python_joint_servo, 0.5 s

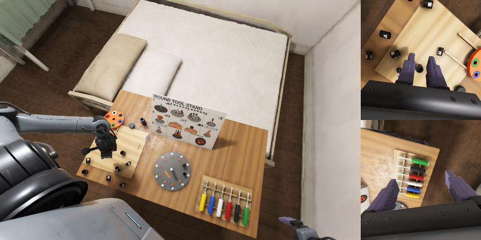R joints 79 83 -108 123 -66 -17 -7, 300 -400 318, 0 0 -100, -71 -71 0, 94. L joints -26 66 -31 111 -64 -50 69, 72 436 155, -28 25 -93, 67 74 0, 26. Torso joints 743. Base. Camera 204 34 1010, 29 22 -93, 61 -79 0
right.servo_j([1.373, 1.441, -1.881, 2.155, -1.149, -0.292, -0.129])
right.gripper.move(0.094)
left.servo_j([-0.456, 1.156, -0.538, 1.936, -1.120, -0.866, 1.205])
left.gripper.move(0.026)
torso.move(0.743)
base.move(0.000, 0.000, 0.000)

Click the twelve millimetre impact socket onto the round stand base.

left.servo_j([-0.188, 0.944, -0.646, 1.434, -1.129, -0.951, 0.875])
